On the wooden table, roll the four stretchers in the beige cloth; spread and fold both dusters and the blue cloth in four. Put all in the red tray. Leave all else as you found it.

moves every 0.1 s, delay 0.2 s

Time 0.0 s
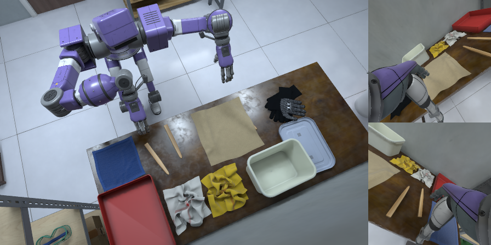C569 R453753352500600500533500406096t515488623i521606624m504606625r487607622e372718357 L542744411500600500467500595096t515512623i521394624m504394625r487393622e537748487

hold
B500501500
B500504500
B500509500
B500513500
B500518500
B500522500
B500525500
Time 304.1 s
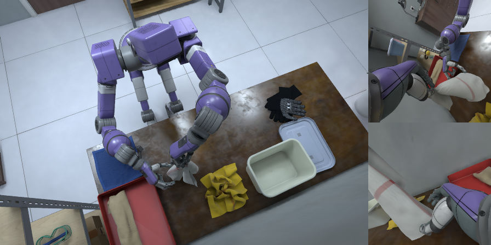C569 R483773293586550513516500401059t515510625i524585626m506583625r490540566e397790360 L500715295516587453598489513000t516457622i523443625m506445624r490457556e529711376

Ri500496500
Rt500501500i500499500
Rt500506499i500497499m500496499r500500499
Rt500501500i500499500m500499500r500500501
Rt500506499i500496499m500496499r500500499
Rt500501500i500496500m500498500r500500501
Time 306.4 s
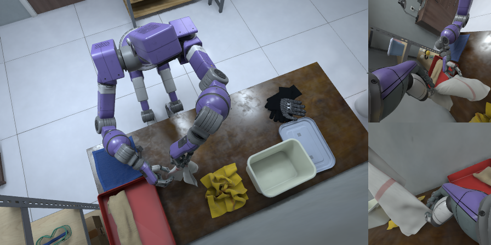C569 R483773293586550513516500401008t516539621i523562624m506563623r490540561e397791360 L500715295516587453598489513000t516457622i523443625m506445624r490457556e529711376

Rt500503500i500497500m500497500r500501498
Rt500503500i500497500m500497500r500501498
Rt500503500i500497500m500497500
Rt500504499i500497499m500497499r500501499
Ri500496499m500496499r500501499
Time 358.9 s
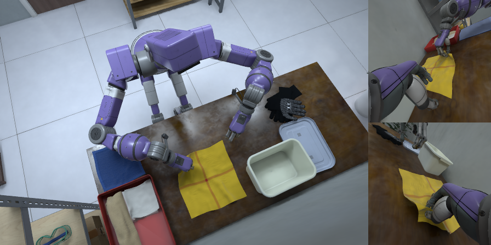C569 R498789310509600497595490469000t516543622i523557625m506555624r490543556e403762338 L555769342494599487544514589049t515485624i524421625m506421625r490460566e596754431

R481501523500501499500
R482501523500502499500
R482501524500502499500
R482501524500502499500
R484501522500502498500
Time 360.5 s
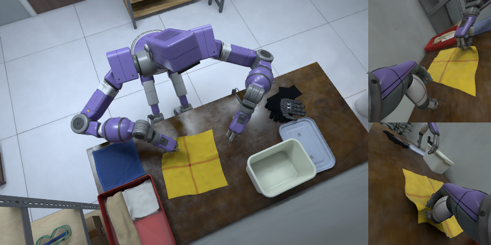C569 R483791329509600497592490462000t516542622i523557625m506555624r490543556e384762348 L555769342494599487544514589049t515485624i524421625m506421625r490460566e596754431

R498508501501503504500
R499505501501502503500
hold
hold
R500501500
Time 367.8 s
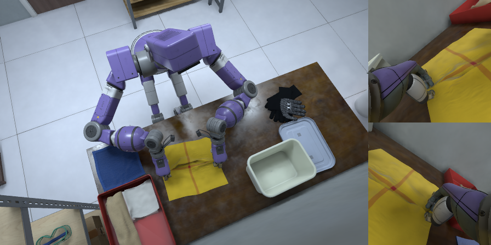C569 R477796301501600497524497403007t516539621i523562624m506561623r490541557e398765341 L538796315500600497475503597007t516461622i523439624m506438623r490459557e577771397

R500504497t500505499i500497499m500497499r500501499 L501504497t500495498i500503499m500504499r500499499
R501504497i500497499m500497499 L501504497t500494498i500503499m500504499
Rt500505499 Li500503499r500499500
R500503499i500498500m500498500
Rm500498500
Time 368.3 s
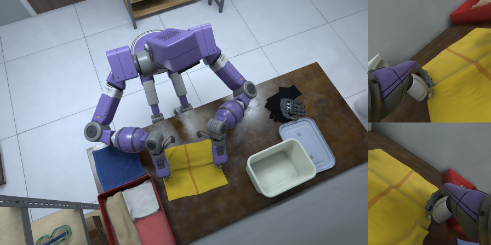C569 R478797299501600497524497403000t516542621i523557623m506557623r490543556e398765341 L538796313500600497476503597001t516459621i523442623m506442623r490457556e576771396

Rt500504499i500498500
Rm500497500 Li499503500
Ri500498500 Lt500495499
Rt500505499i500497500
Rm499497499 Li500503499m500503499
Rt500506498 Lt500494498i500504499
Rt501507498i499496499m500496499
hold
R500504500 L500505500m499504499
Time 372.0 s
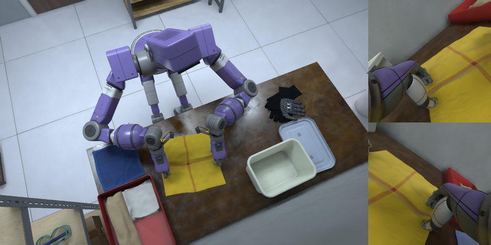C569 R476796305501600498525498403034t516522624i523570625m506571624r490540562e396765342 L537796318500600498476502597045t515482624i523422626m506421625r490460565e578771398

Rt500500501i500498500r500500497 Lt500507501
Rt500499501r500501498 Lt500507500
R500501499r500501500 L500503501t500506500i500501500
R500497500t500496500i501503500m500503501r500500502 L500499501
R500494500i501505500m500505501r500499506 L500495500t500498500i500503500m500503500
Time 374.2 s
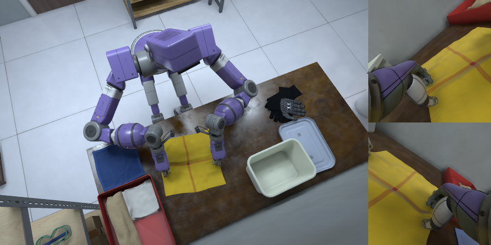C569 R476796306501600497523497403038t515520625i524573626m506573626r490540566e397766342 L536796318501600497477503597038t515480625i524427625m506426626r490460566e578771398

R499503501t500508499i500495499m500496499r500500499 L500504501t500494499i500502500m500503499r500500499
R499503502t501513497i499493498m500493498r500500497 L500503502t500496500i500503500m500504500r500501500
Rt501515497i499492499m500492498 L500503502t501496500i500502500m500502500
R500503502t501512497i499494499r500500497 L500503502t501492498i500504499m500504499r500500498
R500501502t499493502i501503501m500502501r500500499 L500503502t501486497i499507499m500507498r500500497
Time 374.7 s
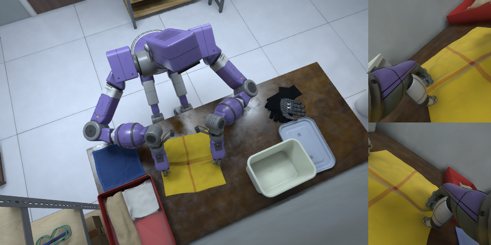C569 R476796307501600497523497403017t516533622i523565624m506566624r490540563e397766342 L536796319501600497477503597031t515476624i524429625m506430625r490460566e578772398

R499501503t499491503i501504501m500503502r500500503 L500503502t501486497r500500497
R499502502t499497502i500501501m500500501r500500503 L499502503i500505499r500500497
R499503503t500506499i499495499m500495499r500501499 Lt500494498i500504499m500504499r500500497
Rt501511497i499492498m500493497r500500497 Lt500496499i500504499r500500497
R500503500m500494498r500500497 L500501500t500497500i500503500m500503500r500499497
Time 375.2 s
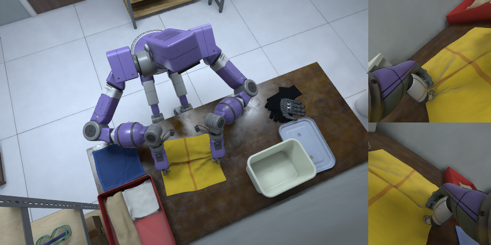C569 R476796308501600497523497403018t516533623i523565625m506566625r490541565e396766343 L536796320501600497477503597009t516461621i523437624m506437623r490460561e578772399

Rt500504499i500497500m500497500r500500497 Lr500499497
Rt499498501i500500501m500500501 Lt500500501
Rt499496501i501501501m500501501r500500497 Lt500503502i500500501m500500501r500499498
Rt499496502m500501501r500501497 Lt500504502
Rr500501499 Lt499504501r500499500
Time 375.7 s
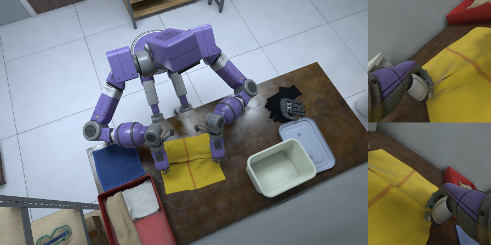C569 R476796308501600497523497403008t516538622i523560624m506561624r490541560e396766343 L536796320501600497477503597006t516460622i523439624m506439624r490459557e578772399

Rt500496502m500501501r500501501 Lr500500502
Rr500500503 Lt499503501m500500501r500500503
Rr500499503 Lr500501504
Lt500503501
Rr500499502 L500500500r500501503
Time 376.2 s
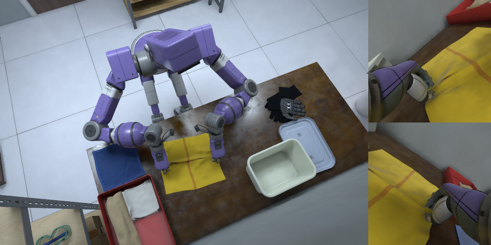C569 R476796308501600497523497403009t516537623i524561625m506562625r490541561e396766343 L536796320501600497477503597008t515463623i523439625m506440625r490459560e578772399

R500501500i500501501m500500501r500499505 L500499500
R500500500m500501500 L500497500t500504501i501498501m500498501r500500502
R501499500t500502500i500499500m500498500r500500501 L500495501r500500503
Rt500509497i499495498m500495498r500500497 Lt500509500i500493500m500493500r500500503
R500499500t501512496i499494498m500494498 L500498501t500503500i500498500m500498500
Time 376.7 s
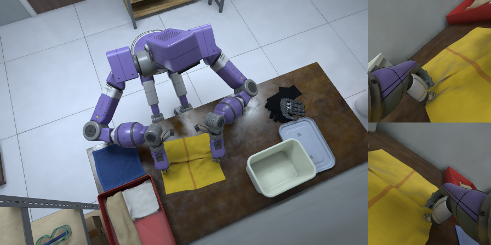C569 R476796308501600497523497403011t516536624i524562625m506562625r490540566e396766342 L536795321501600497477503597014t515467624i524438626m506438626r490459564e578772399

Rm500495498r500500497 L500499501t500506500i500495500m500495500r500500501
Rr500500497 L499499501t500509500i500492500m500491500
Ri500497499 Lt500510500i500491500m500490500
Rr500500497
Rt500506498
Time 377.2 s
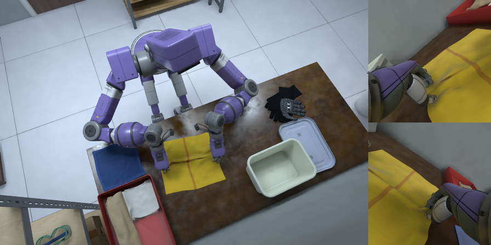C569 R476796308501600497523497403000t516543622i523558624m506557623r490540560e396766342 L536794321501600497477503597038t515480624i524426625m507426626r490460566e578771399

Rr500501497 Li500499500
hold
Ri499496499
Rm500497499r500501499
R500498500 L500498500
R500495500r500501499 L500495500t500501500i500499500m500499500
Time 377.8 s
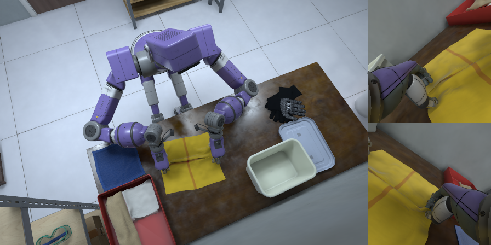C569 R476796308501600497523497403000t516543622i523558624m506557623r490541557e396766342 L536794321501600497477503597042t515482624i524425625m507425626r490460566e578771399

R501490500r499501499 L501492500
R501486500 L501489501i500499500
R501484500r500501500 L501488501
R501482500 L502487500t500502501i500498500m500499500
R501481500499500500500t500507498 L502487501499500503500
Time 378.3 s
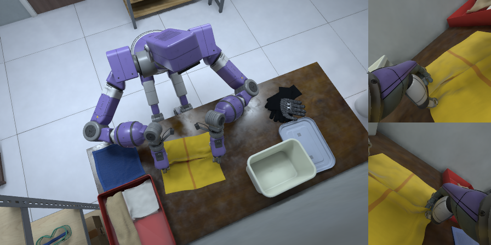C569 R476789308501600497523497403000t516542622i523558624m507557623r490543556e397764341 L536789321501600497477503597044t515482624i524424625m507424626r490460566e579770398

R502478501498499500500 L503486502499499506500t500501500m500499500
R504476501497499500500 L504486503498499508500t500501500i500499500m500498500
R505474500497499499500m499496499 L505486504498499509500m500499500
R507472500496498499500i500495499e508486492 L506486506498499510500t500503500i500498500m500498500
R507470500496498499500 L507486507498498511500t500501500i500499500
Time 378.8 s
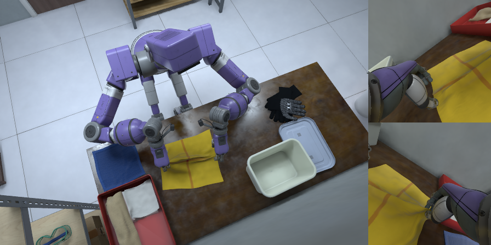C569 R478778308502600494524494403000t516543622i523558624m506557624r490543556e401760338 L537783322491599495476503597048t515484625i524422625m507422626r490460566e581768400

R508469500496498499500t501508497 L506486507498498511500t500503500i500497500m500497500
R508469500497498499500i499495498m500496498e511482492 L505487506498498511500t500501500i500499500m500499500
R508470500496498499500e508478493 L504489505497499511500t500503500i500497500m500497500
R508471500496498499500e504473494 L504490505497499511500t500501500i500499500m500499500
R508471500495498499500e504475495 L503491505497498511500t500503500i500497500m500497500
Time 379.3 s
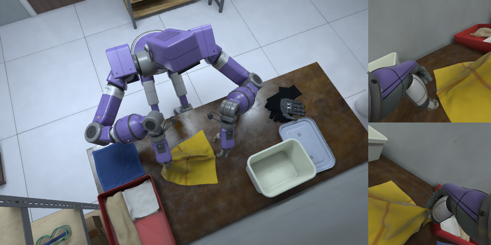C569 R482761308504599486528485405000t516543622i524558625m506556624r490543556e405751334 L540775326470595489472502596054t515488625i524419625m507418626r490460566e585768407

R507470500495498498500e506479496 L502492504497498511500t500501500i500499500m500499500
R508471500495497498500e506483496 L502492504497499511500t500503500i500497500m500497500
R508470499495497498500e503477497 L502492504497499511500i500498500m500499500e505502514
R507471499495497498500e503476499 L502493504497499511500t500503500i500497500m500497500
R506470500495498498500 L502494504497499511500
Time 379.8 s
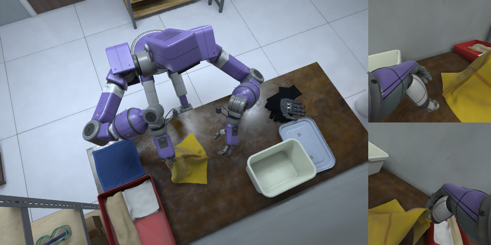C569 R486745307508597477531476408000t516543622i524558625m506556624r490543556e408739332 L540770328452586483469501595060t515491625i524416625m507416626r490460566e587770414

R506474500495498498500 L502496502497498511500t500502500i500498500
R506474499495497498500 L502496501497498512500t500502500i500498500m500498500
R505475499496498499500 L501497501497499511500
R504475499496498499500 L501497501497500509500t500502500
R504477499496498498500 L500498500497500509500
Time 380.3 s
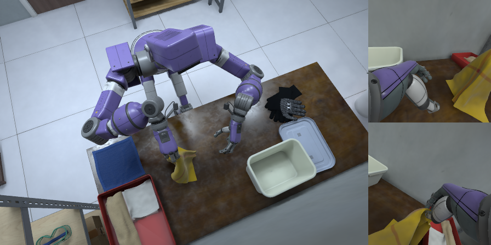C569 R489733307511595470534468411000t516543622i524558625m506556624r490543556e410732331 L540768328438575478467500594065t515493625i524413625m507413626r490460566e588772421

R504478499496498498500 L500498500497500509500i500499500m500499500
R503479499497499498500 L499498500497500509500
R503479499497499499500 L500498500497500509500t500501500i500499500m500499500
R503481499497498499500 L499499500497500509500
R503481499496498498500e500488502 L499500500497500509500i500499500m500499500
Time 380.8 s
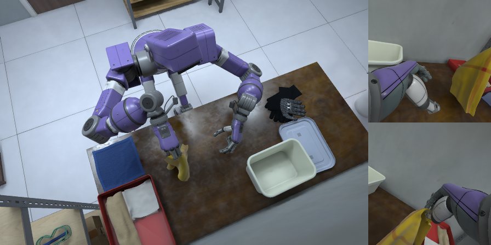C569 R491720306515592465536462415000t516543622i524558625m506556624r490543556e413726331 L540766328426561474467500594068t515495625i524412625m507412626r490460566e587776426

R501485499e498490502 L499500499497500508500
R500490499498499499500e500495501 L500500499498500505500
R501495499
R501497499499500500500 L500500500500500501500
R500499500
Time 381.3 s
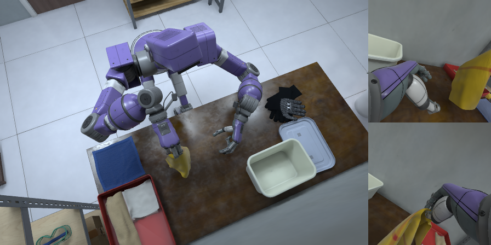C569 R492714305517591462537458417000t516543622i524558625m506556624r490543556e413723331 L539766328420553472467500594069t515495625i524411625m507411626r490460566e585779428

hold
hold
hold
hold
hold
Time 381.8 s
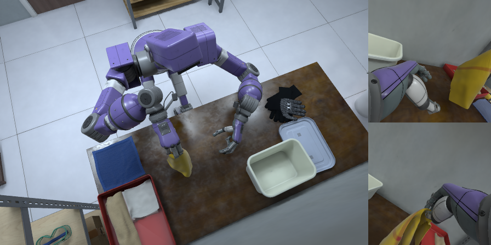C569 R492714305517591461537458417000t516543622i524558625m506556624r490543556e413723331 L539766328420553472467500594069t515495625i524411625m507411626r490460566e585779428

hold
hold
hold
hold
hold
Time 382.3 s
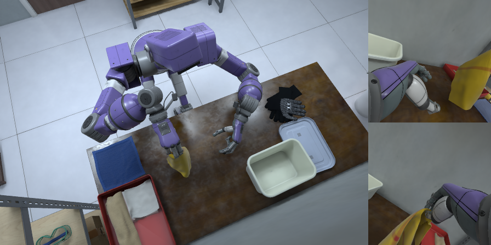C569 R492714305517591461537458417000t516543622i524558625m506556624r490543556e413723331 L539766328420553472467500594069t515495625i524411625m507411626r490460566e585779428

hold
hold
hold
hold
hold
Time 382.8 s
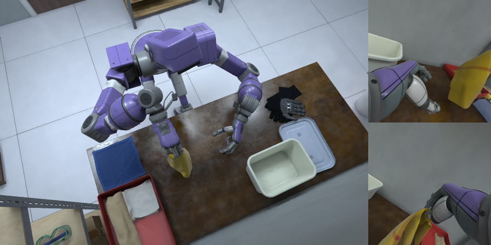C569 R492714305517591461537458417000t516543622i524558625m506556624r490543556e413723331 L539766328420553472467500594069t515495625i524411625m507411626r490460566e585779428

hold
hold
hold
hold
hold
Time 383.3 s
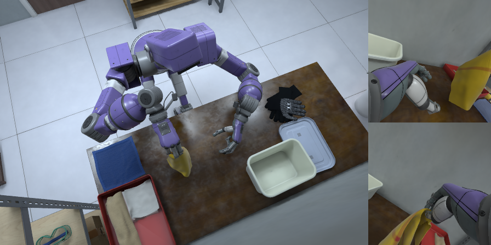C569 R492714305517591461537458417000t516543622i524558625m506556624r490543556e413723331 L539766328420553472467500594069t515495625i524411625m507411626r490460566e585779428

hold
hold
hold
hold
hold
